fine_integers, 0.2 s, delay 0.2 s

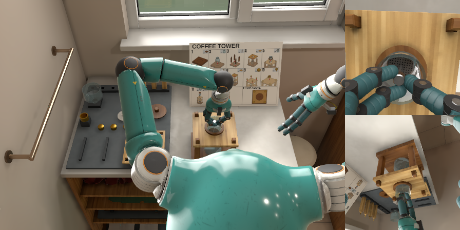R 328 -171 1133, 14 53 -84, -97 24 0, 126, tips 0 -75 146, 12 74 147, -12 74 147. L 389 61 1001, 13 4 -99, 8 -100 -3, 0, tips 0 9 146, 12 -13 147, -12 -2 144. Base. Camera -471 95 1971, 67 10 -74, 11 -99 -4
32781,-17128,113349,-16281,20821,4789,12610,0,-7490,14558,1151,7365,14673,-1152,7365,14673,38923,6096,100150,-31002,-1191,-2006,0,0,921,14571,1152,-1309,14701,-1152,-226,14421,0,0,0

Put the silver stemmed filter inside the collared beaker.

32756,-17145,113334,-16282,20820,4793,12610,0,-7487,14559,1151,7360,14675,-1151,7360,14675,38913,6099,100609,-31008,-1197,-2012,616,0,1301,14562,1152,-1736,14692,-1151,-591,14459,0,6,0
